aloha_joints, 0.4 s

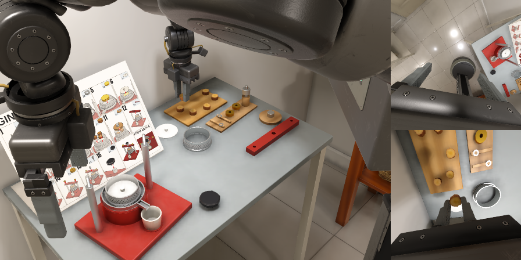R joints 72 60 -113 78 -51 -1 60, 450 -543 115, 1 0 -100, -76 65 -1, 25. L joints 131 29 -128 95 -72 34 150, 546 283 518, 0 0 -100, 0 -100 0, 110. Torso joints 938. Base. Camera 375 672 909, 2 -79 -61, -100 -1 -2
[2.285, 0.499, -2.228, 1.661, -1.249, 0.588, 2.620, 1.00, 1.264, 1.053, -1.970, 1.356, -0.883, -0.021, 1.043, 0.23, 0.938, 0.000, 0.000, 0.000]

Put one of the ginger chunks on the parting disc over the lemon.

[2.285, 0.499, -2.228, 1.659, -1.249, 0.588, 2.619, 1.00, 1.349, 0.955, -1.881, 1.448, -1.071, -0.072, 1.314, 0.18, 0.938, 0.000, 0.000, 0.000]
